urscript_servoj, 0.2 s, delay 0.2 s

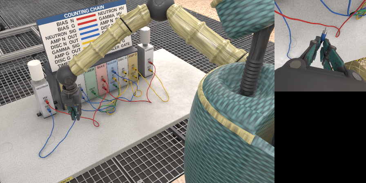R joints 117 -4 51 85 -57 -59 117, 730 209 115, 5 -5 -100, -72 -70 0, 12. Torso joints 642. Camera -209 644 961, 61 -53 -59, -67 -74 -3
servoj([2.0490, -0.0720, 0.8975, 1.4902, -1.0024, -1.0296, 2.0379])
rq_move(228)
set_torso([0.642])

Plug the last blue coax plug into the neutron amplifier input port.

servoj([1.9651, 0.0372, 0.9661, 1.3932, -1.0955, -1.1065, 1.3842])
rq_move(241)
